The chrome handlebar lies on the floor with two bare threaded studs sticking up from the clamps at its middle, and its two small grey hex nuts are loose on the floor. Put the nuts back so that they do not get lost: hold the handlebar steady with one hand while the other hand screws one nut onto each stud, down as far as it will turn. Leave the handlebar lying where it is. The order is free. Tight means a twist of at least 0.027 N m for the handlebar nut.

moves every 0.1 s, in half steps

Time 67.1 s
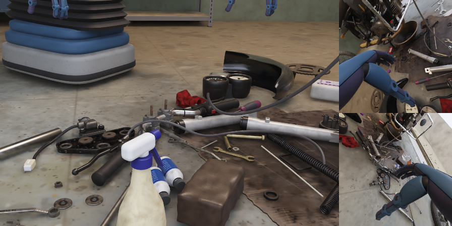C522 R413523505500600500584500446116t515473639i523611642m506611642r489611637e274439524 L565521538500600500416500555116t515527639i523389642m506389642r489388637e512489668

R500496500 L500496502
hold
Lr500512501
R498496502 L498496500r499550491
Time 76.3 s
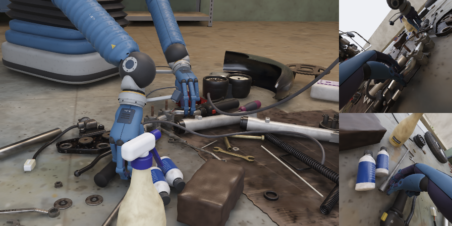C522 R482604425504600508473509404009t515531644i524555642m506556642r491533562e414484521 L518599509511590457478544587034t515483644i524434642m506434642r491468570e481501655

Rr500501497
R497492503
Rt500507500r500502498
hold
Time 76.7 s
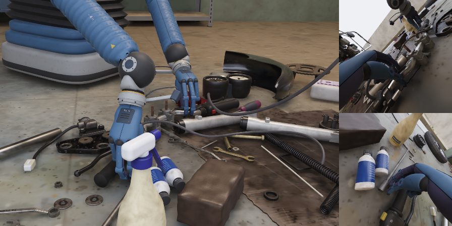C522 R482604425504600508473509404009t515532644i524555642m506556642r491534559e413484522 L518599509511590457478544587034t515483644i524434642m506434642r491468570e481501655

hold
hold
R498492502t499505500m500497499r500499501
R498490502t499504500i500499500r500499502
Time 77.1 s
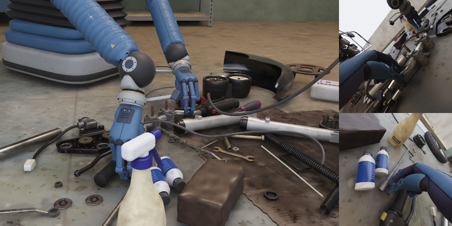C522 R482604425504600508473509404009t515532644i524555642m506556643r491535559e413484522 L518599509511590457478544587034t515483644i524434642m506434642r491468570e481501655

R497488503t500503500
R497486503r500499503
R497482503
R496470501r500499502
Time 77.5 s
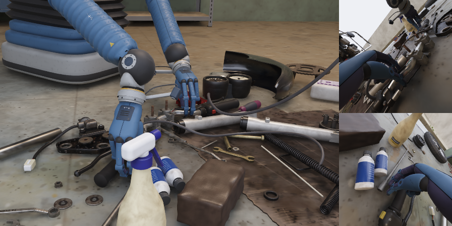C522 R482602426504600508473509404009t515531644i524555642m506556643r491534562e410486522 L518599509511590457478544587034t515483644i524434642m506434642r491468570e481501655

R496456501
R500434500
R500418502
R500410502e456508494
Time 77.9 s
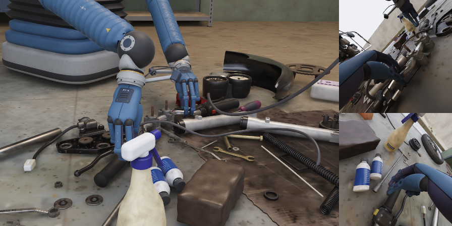C522 R482590426504600508473508404009t515531644i524555642m506556643r491533563e400490523 L518599509511590457478544587034t515483644i524434642m506434642r491468570e481501655

R499412504
R503418524500498500500
R507428548502494502500
R511454575502490502500
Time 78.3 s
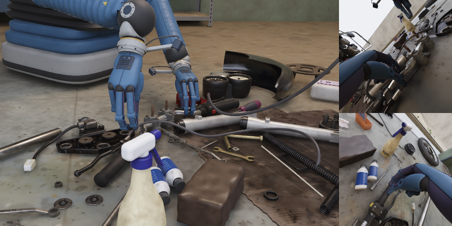C522 R482573431503600508475508404009t515531644i524555642m506556643r491533563e389494524 L518599509511590458478544587034t515483644i524434642m506434642r491468570e481501655

R515478595502490502500
R518494607502488502500e472530541
R520494606502488502500e474526539
R517494605502488502500e478524540
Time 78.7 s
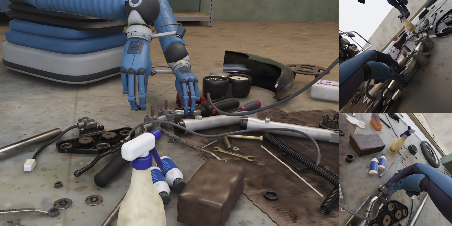C522 R486570452502600509483509402009t515531644i524555642m506556643r491533563e382500533 L518599509511590457478544587034t515483644i524434642m506434642r491468570e481501655

R517496605502488502500e481524541
R518496607502488502500e482522541
R517496605502488500500e486520540
R515500593500490500500e490518537
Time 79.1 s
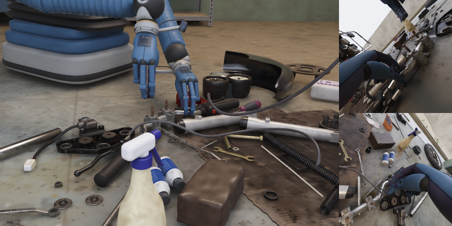C522 R490570475500599510492510401009t515531644i524555642m506556643r491533563e377505541 L518599509511590457478544587034t515483644i524434642m506434642r491468570e481501655

R513506575500492502500
R508518545
R502522516
R498514502
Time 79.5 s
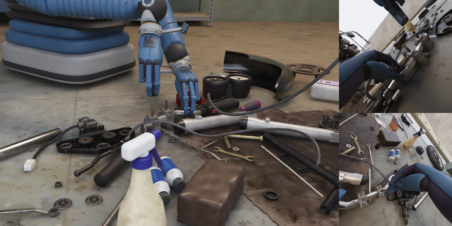C522 R491574485499599510495510401009t515531644i524555642m506556643r491533563e376507546 L518599509511590457478544587034t515483644i524434642m506434642r491468570e481501655

hold
R500496500
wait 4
R500496500
R502498500
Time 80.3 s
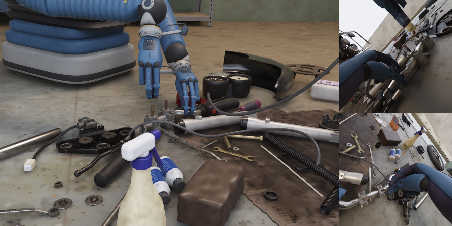C522 R491575485499599510495510401009t515531644i524555642m506556643r491533563e377507547 L518599509511590457478544587034t515483644i524434642m506434642r491468570e481501655

hold
hold
hold
R500504500
R500512500
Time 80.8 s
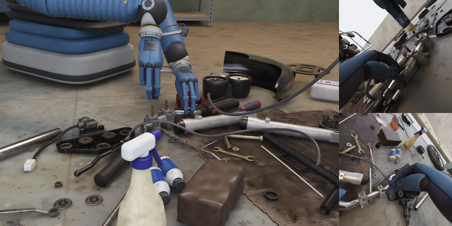C522 R492576485499599510495510401009t515531644i524555642m506556643r491533563e377507547 L518599509511590457478544587034t515483644i524434642m506434642r491468570e481501654

R498516502
R499516504
R501514504
R500510502
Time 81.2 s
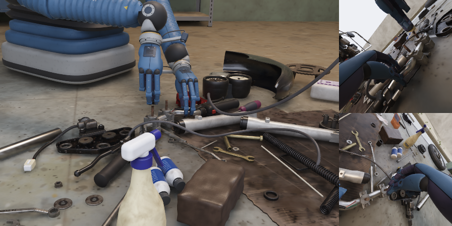C522 R492580485499599510495510401009t515531644i524555642m506556643r491533563e378508548 L518599509511590457478544587034t515483644i524434642m506434642r491468570e481501655

R500506500
R498504500
R500504500
R500502500
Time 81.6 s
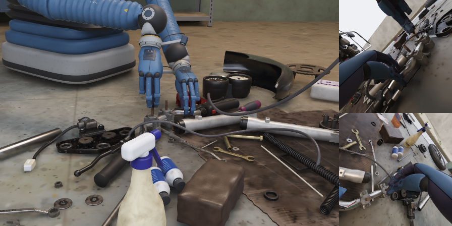C522 R492582485499599510495510401009t515531644i524555642m506556643r491533563e378508548 L518599509511590457478544587034t515483644i524434642m506434642r491468570e481501655

R500500500
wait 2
Lt500498500i500501500m500502500
R498496500500502500500 Lt500495500i500505500m500505500
R500496500500504500500 Lt500492500i500508500m500509500
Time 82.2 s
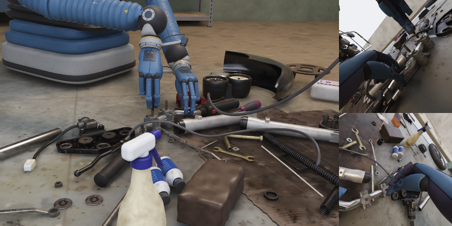C522 R492583485499599510494510401009t515531644i524554642m506556642r491533563e378508548 L518599509511590458478544587030t515481644i524436642m506436642r491468570e481501654

R500496500500510500500 Lt500501500i500505500m500505500
R500496500500522500500 Lt500502500i500505500m500505500
R500496500498536500500e537502518 Lt500497500i500501500m500501499
R502496502498562500500e563500523 Lt500491500i500502499m500502498r500500498
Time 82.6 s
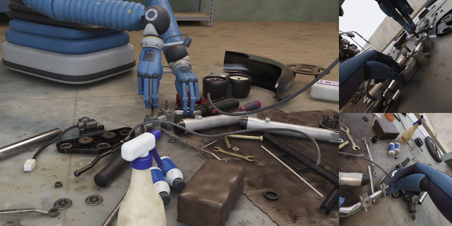C522 R492583485501599510479510403009t515531644i524554642m506556642r491533563e382508551 L518599509511590457478544587024t515481644i524442642m506442642r491468570e481501654

R502496500497588503500e583492514 Lt500487500i499503498m500504498r500500496
R502496502497600503500 Lt500488500i499504498
R502496502497604503500t501503500r500500501e608484527 Lr500500496
R502496502497604505500 Lr500499496
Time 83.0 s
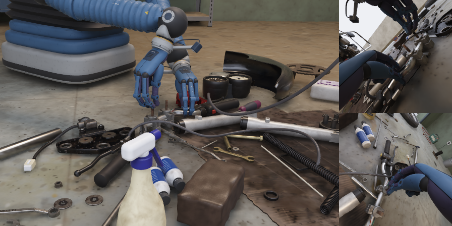C522 R492583485506600506421509439009t515531644i524554642m506557643r491533563e401507556 L518599510511590458478544587021t514478644i523442642m507442642r491468566e481501655

R502496500497604505500 Lt501490500
R502496502498602502500 Lr500499497
R502496502498596502500 Lr500499497
R502496502499560504500
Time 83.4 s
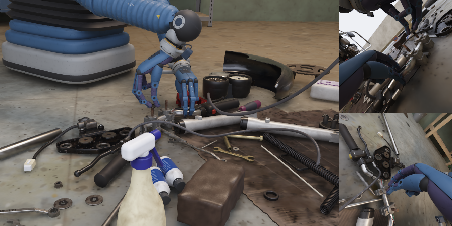C522 R492583484507600500401507509009t515532644i524554642m506557643r491533564e421501559 L518599510511590458478544587021t515478644i523442642m507442642r491467562e480501655

R502496502498522502500m500496498 Lr500499497
R500496502
Lr500499498
Rm500497499 Lt501486500i499506498m499506497r500498499
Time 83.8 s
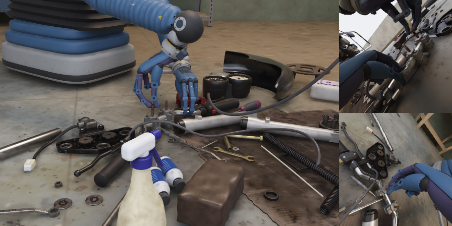C522 R492583484505600499402506518009t516532644i524554642m506557643r491533564e423500559 L518599510511590458478544587021t515478644i523442642m507442642r491466558e480501655

R502494500500498500500t500501500m500499500 Lt502475499i498511496m499511495r500499500
R502494500500494500500t500499500i500501500m500501500 Lt503465497i498515494m499515493
R502494502502482500500 Lt503465497
R500496502502464498500t500498500i500501500m500500499e474510492 Lt503464496i497515494r500500499
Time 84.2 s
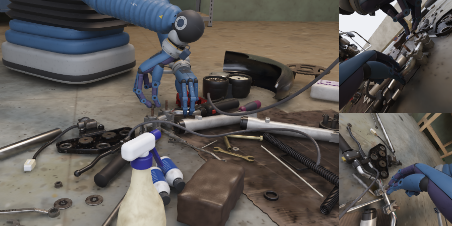C522 R493582485505600500401505509011t516532644i524557643m506560643r491533564e423500559 L518599510511590458478544587019t515477645i524443641m506443641r491465559e481501655

R498496500502432498500t500498500m500500499 Li497515494
R496496499502404498500t500496500i499502499m500503499 Lm499515493
R498498500503390497500t500493501i500504500m500504500r500499502
R498498500505388497500t499494500i500503500m500502500r500499504e390522467
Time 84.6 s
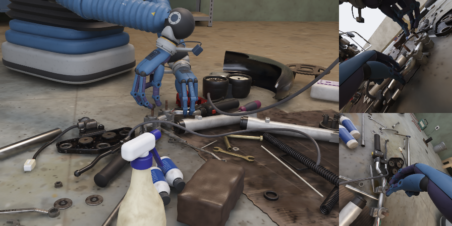C522 R492583485505600506419507442020t516526645i524559642m506562642r491533565e406506557 L518599510511590458478544587019t514477645i524443642m505443642r491465558e480501655

R498496500505388495500t499496500m500499500r500499505
R498496498503388495500m500498500r500499504 Lt503466496
R500496500503388497500t500499500m500498500e394492438
R500496498505388497500
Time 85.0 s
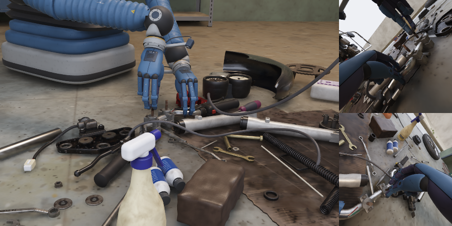C522 R492583485498599511488511401022t515523644i524560642m506560642r491532570e383507547 L518599510511590457478544587019t514477644i524443642m505443642r491465558e480501655

R500496498505388497500r500500501e410468420
R500496498505388495500 Lt503467497i497514494m500514493
R502496498505388495500
R502494498505390497500e459436399
